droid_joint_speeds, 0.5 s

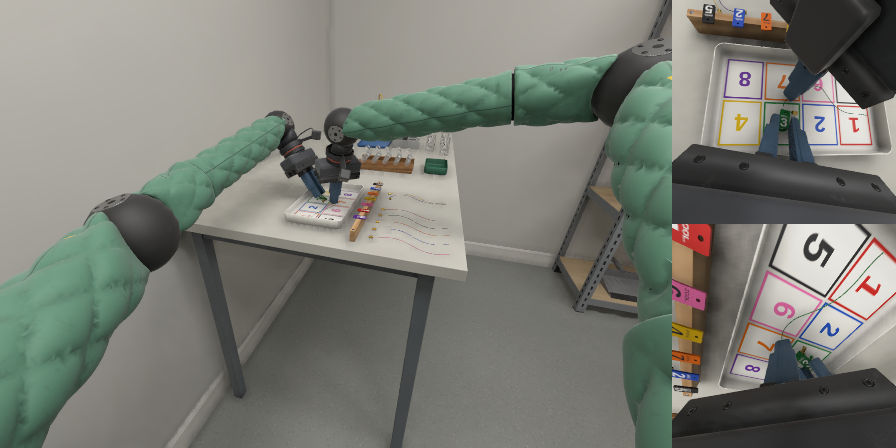R joints -53 134 52 98 102 -65 45, 862 -314 19, 27 0 -96, -1 100 0, 0. L joints 92 -11 -75 30 114 -101 88, 907 -283 27, -44 -38 -81, -65 76 0, 14. Torso joints 356. Camera 148 -38 344, 82 -32 -47, -37 -93 0

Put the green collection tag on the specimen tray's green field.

[-0.03, -0.04, 0.06, 0.02, 0.03, 0.01, -0.28, 1.00, 0.00, 0.00, 0.00, 0.00, 0.00, 0.00, 0.00, 0.91, -0.001]
